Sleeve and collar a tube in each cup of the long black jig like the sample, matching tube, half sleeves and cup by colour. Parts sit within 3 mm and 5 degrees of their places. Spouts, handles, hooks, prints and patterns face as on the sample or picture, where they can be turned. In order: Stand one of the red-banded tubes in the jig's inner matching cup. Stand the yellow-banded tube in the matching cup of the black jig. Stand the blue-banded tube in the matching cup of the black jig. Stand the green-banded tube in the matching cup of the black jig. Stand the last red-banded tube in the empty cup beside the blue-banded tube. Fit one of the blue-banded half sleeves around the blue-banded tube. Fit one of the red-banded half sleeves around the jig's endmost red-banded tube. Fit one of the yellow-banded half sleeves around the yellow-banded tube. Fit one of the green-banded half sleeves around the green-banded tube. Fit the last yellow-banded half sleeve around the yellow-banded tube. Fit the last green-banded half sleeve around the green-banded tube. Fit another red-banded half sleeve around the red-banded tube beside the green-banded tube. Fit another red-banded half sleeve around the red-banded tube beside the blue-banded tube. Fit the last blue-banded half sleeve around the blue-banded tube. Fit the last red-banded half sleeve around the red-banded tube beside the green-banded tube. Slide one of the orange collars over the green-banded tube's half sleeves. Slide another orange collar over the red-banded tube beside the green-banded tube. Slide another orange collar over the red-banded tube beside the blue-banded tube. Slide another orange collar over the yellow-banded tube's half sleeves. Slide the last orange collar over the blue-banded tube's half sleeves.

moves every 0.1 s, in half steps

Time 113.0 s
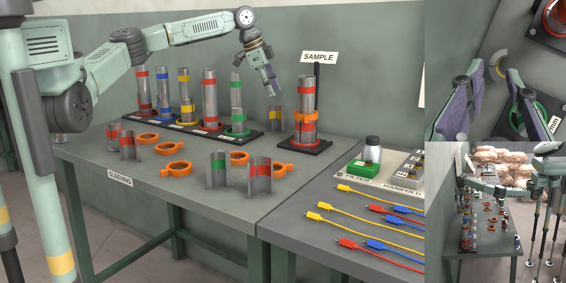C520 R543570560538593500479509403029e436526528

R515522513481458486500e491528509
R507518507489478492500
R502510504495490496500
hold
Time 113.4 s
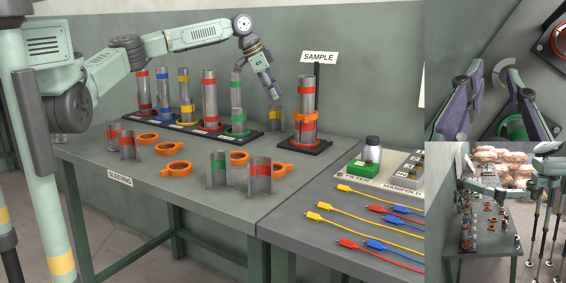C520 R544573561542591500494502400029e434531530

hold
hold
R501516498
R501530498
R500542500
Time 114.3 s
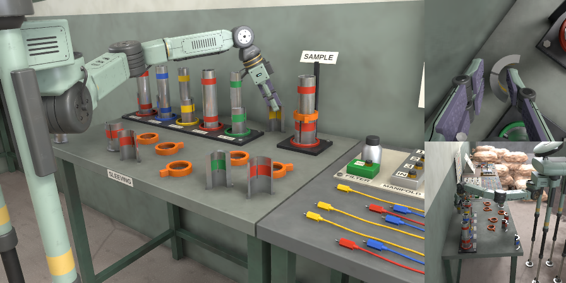C520 R544583561542591500494503400029e434535530

hold
hold
R500500500500500500471
hold
hold
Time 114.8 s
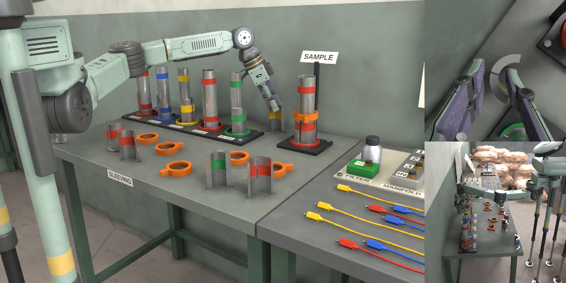C520 R544583561542591500494503400024e433535531

hold
hold
hold
hold
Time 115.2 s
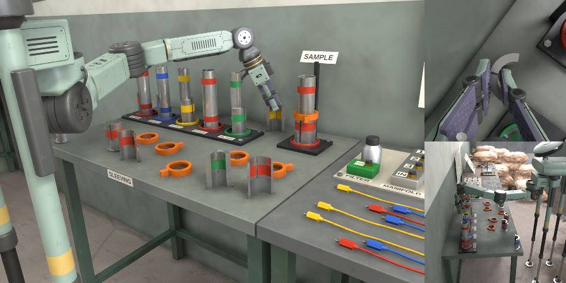C520 R544583561542591500494503400012e433535530

hold
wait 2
R500486497500504500500
R496470495498510499500
R494452488498522499500
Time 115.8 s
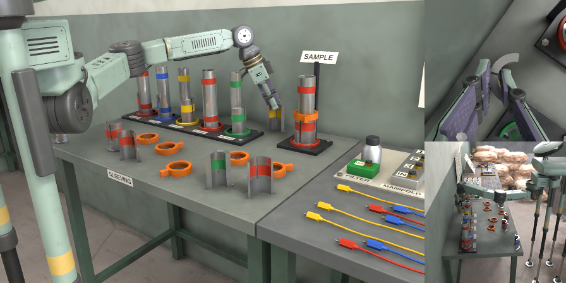C520 R544581560542591498491502400012e434534530

R488442479497536500500
R482440470497552498500
R475442462495562496500
R467446457495568496500
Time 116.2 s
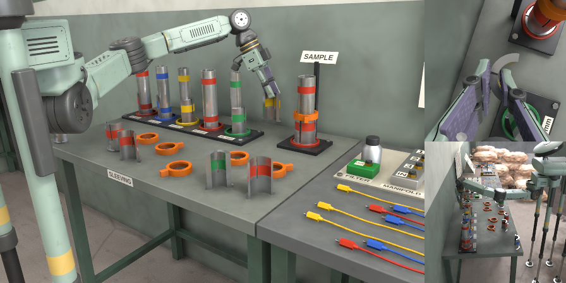C520 R540570555539590482458500409012e435532530

R462450453496572495500
R456456451497572493500
R449460451497572493500
R445466453499572492500
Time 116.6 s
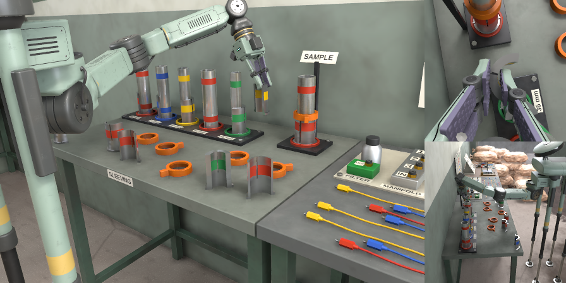C520 R531560545528588462418501442012e436531529

R443472459499570492500
R445478467500566493500
R444482475502562494500e485472497
R444486482503562492500e482450494
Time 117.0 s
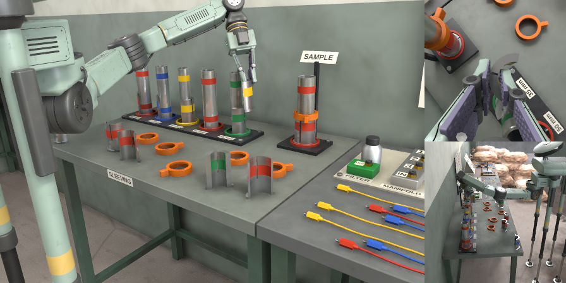C520 R520556538513587453401507486012e434529529

R441488489505560494500e480450493
R441494497505560494500e483458493
R440498504506560495500e484472496
R439498510506564495500e482474494
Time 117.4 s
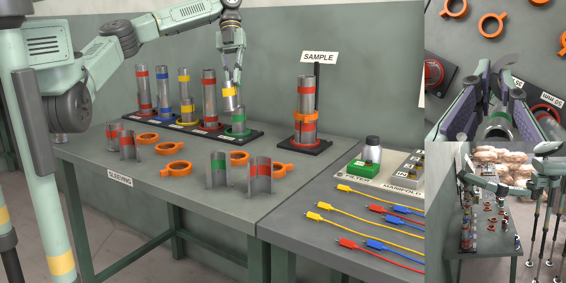C520 R508555536496589455405511530012e430520528

R437500516506566495500e482474494
R434504524508568496500e476476495
R429506530508570496500e469476495
R429508537510572497500e466470493
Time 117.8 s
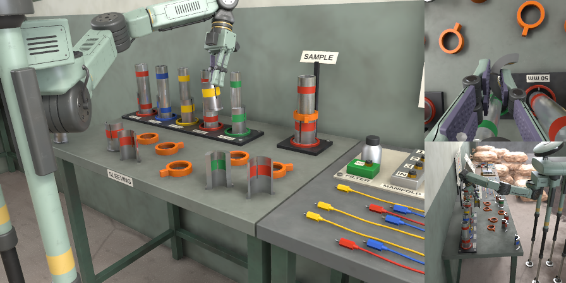C520 R494556541480592466431511572012e424515527

R431508541508570499500e463476493
R434508546508570499500e461486496
R434510551508570499500e454492499
R435510552507568500500
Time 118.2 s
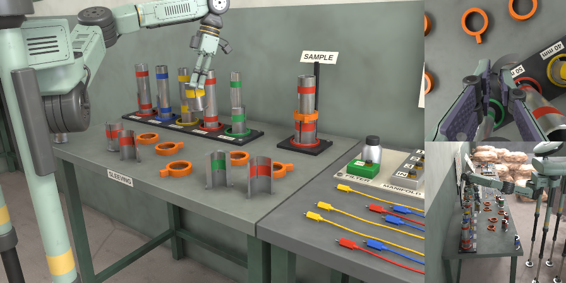C520 R480559551469594486475506597012e415512526

R436510555509570501500
R442512557509570501500
R443510558507570500500
R447510560507570500500
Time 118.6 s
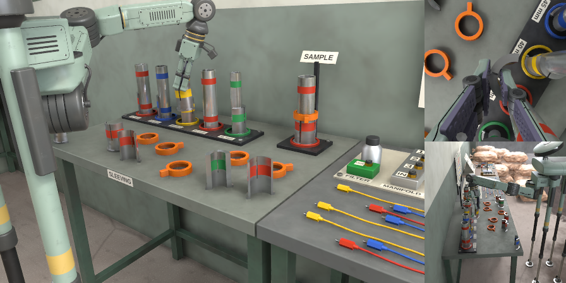C520 R467562563467594509526500597012e403512526

R449510560507570500500
R456510557507568500500
R460512555506568502500
R469512554506570502500
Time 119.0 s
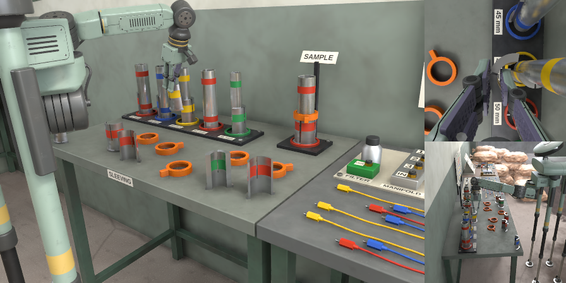C520 R457565575476593528569496572012e389514523

R474512553506572499500e438536490
R482510549504570498500e441544492
R491510543503566500500
R500510537503564500500
